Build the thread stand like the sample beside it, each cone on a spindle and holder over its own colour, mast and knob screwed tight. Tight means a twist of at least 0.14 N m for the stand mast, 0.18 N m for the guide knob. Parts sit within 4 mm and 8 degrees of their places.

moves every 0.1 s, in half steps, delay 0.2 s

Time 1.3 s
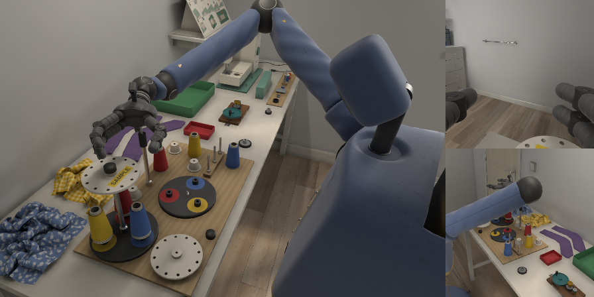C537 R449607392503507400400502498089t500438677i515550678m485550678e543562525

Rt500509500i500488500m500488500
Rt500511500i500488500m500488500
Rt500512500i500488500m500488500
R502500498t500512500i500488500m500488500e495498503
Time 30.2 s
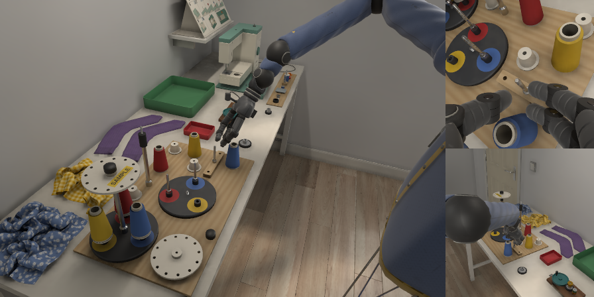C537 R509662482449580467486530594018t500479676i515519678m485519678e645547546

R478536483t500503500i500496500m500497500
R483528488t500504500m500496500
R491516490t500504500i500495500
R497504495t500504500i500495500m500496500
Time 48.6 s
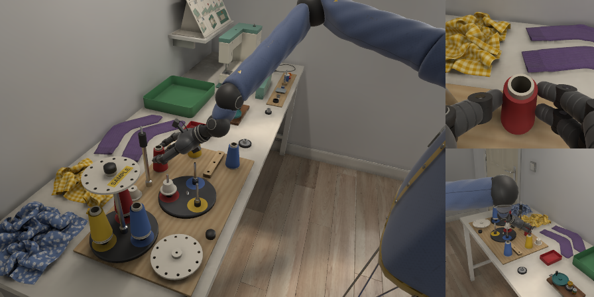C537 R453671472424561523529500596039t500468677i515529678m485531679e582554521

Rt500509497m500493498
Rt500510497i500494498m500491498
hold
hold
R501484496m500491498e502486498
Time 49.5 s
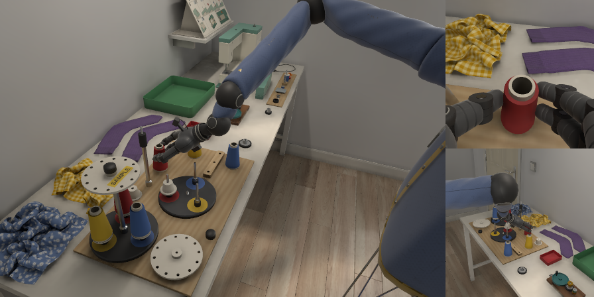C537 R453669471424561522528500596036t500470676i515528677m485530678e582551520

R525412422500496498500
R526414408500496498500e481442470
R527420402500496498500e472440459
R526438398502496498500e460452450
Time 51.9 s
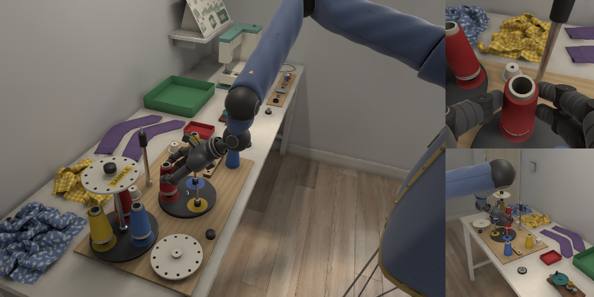C537 R465661433424563518522499597037t500470676i515528677m485530678e566545504

Rt500497500i500503500m500503500
Rt500496500i500504500m500504500
Rt500492500i500509500m500507500
hold
hold
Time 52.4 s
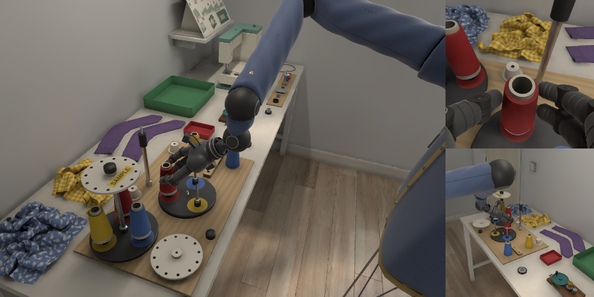C537 R465661433424563518522499597044t500466676i515532677m485534678e566545505

Ri500503501
hold
Rt500499501
Rt500499500
hold
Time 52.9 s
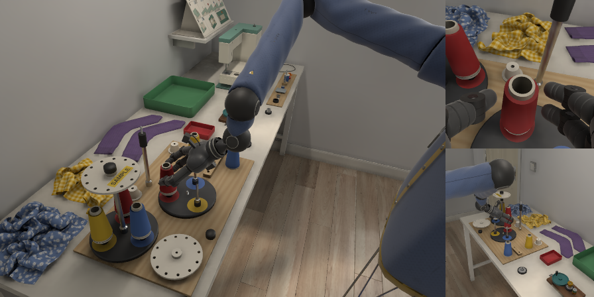C537 R465661433424563518522499597058t500459677i515539678m485539678e566545505

hold
R515492494e505492503
R529484491500500498500t500504500i500495500m500496500
R533474490t500511500i500489500m500489500
R529466493499498496500t500503500i500497500m500497500
R513444503498496490500t500502500i500497500m500498500
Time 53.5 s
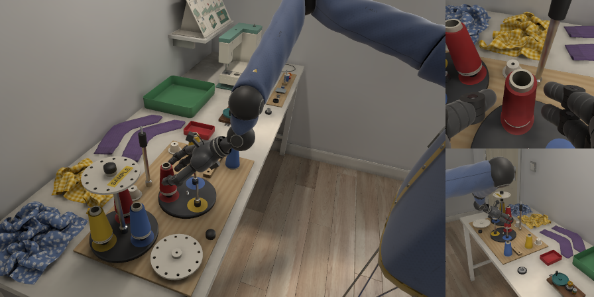C537 R469659433425563518522499597054t500461676i515538678m485538678e567543505

R494422512496494484500t500501500i500499500m500499500
R471402525496490474500t500506499i500495499m500495499e551422517
R456394531496484466500t500503500i500496500m500496500e551428515
R443400536495482458500m500498500e532452507
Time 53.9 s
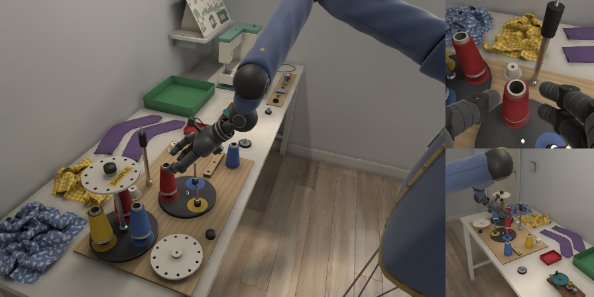C537 R470645435431571513518499598043t500466676i515532678m485532678e575529507

R440416534493480452500e506466488
R438430533497478449500t500502500i500498500m500498500e474466459
R439442530498478447500t500500501i500499500m500499500e444464427
R444454523501480451500t500502499i500497499m500498499
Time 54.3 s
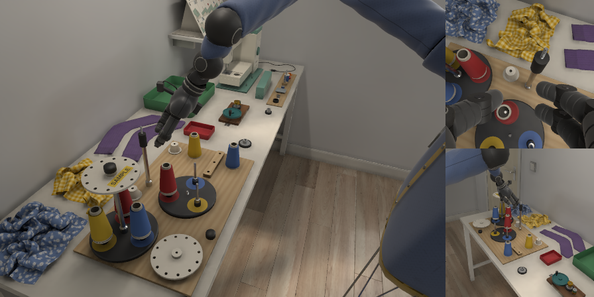C537 R458627443456590502503499600039t500468676i515529678m485530678e577519505

R449466518502482456500t500501500i500500499m500499500
R457476516503482460500i500501500
R464486512505486466500i500501500e418492375
R471498507506490474500e429492377
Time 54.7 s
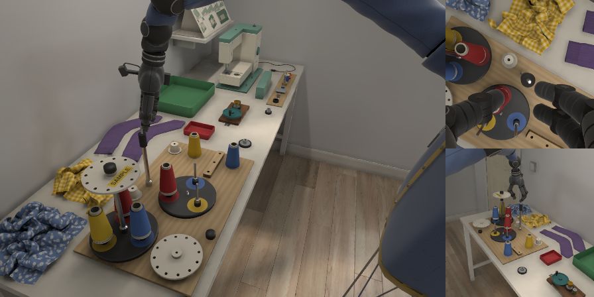C537 R448620448487599498489501599036t500470676i515528678m485528678e562514484

R482506502505494485500e452492406
R494510501503496493500e474498449
R502508502e487502480
hold
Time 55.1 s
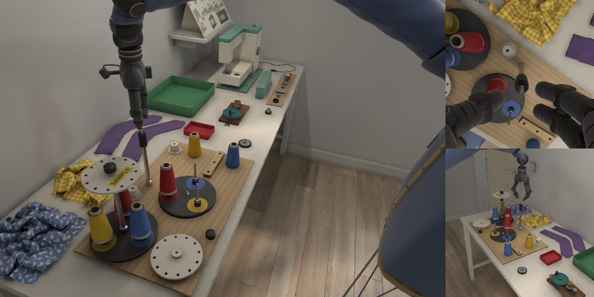C537 R444621449501600499483501599036t500470676i515528678m485528678e553511466

hold
hold
hold
hold
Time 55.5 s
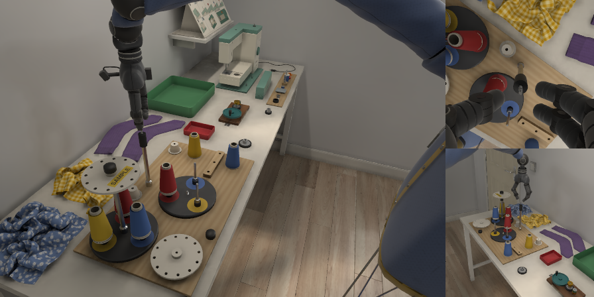C537 R444621449501600499483501599036t500470676i515528678m485528678e552511465

R502498498
hold
hold
R503498497
hold
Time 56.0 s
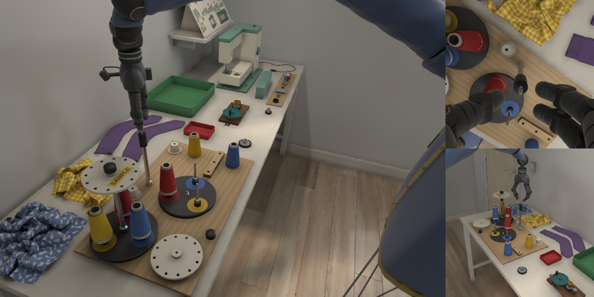C537 R444621449500600499483501599036t500470676i515528678m485528678e552511466

R502498498
R500506498
R501520496502500500500
R501534496
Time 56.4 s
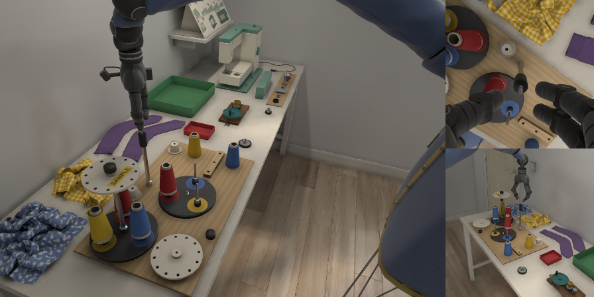C537 R444621449500600499483501599036t500470676i515528678m485528678e553511466

R501544494
R501546496
R502544498m500499500
R502536498t500509500i500491500m500491500
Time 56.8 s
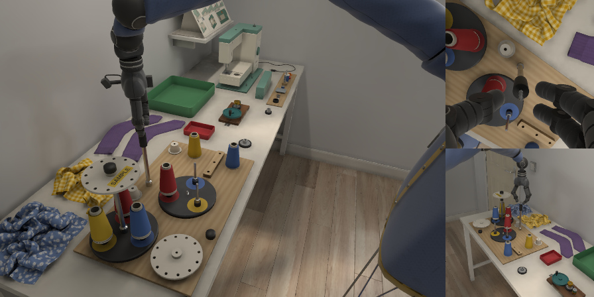C537 R444629449501600500483500599036t500470676i515528678m485528678e551516467

R502524498t500511500i500489500m500488500
R502510498t500512500i500489500m500488500
R502502498t500501500i500499500m500499500
Rt500504499i500497499m500497499
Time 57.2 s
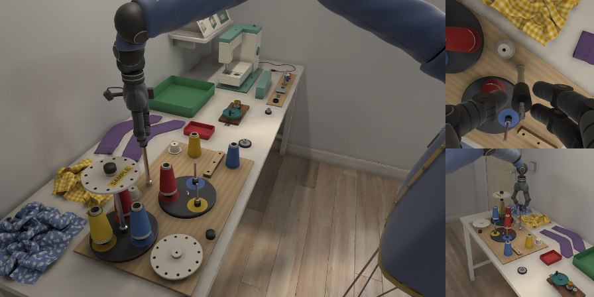C537 R444636449501600500483500599020t500478676i515521678m485520678e550519468

Rt500509496i500493497m500493497
Rt500515494i500489496m500488496
hold
hold
